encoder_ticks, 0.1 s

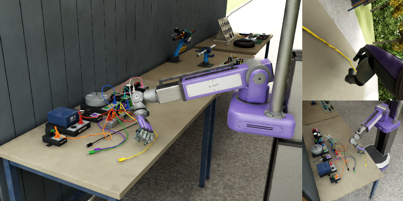R joints -10 73 101 44 -91 -160, 542 234 28, 24 47 -85, -89 46 -1, 11, tips 17 26 104, 17 69 105, 6 36 87, -9 31 78, -18 32 70. Torso joints 693. Base. Camera 87 1556 805, 27 -89 -37, -95 -30 1
1929,2883,101,2552,1014,229,11,17,26,104,17,69,105,6,36,87,-9,31,78,-18,32,70,693,0,0,2048

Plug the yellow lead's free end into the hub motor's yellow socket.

1923,2913,105,2550,1004,257,11,17,26,104,17,69,105,6,36,87,-8,31,78,-18,33,70,693,0,0,2048
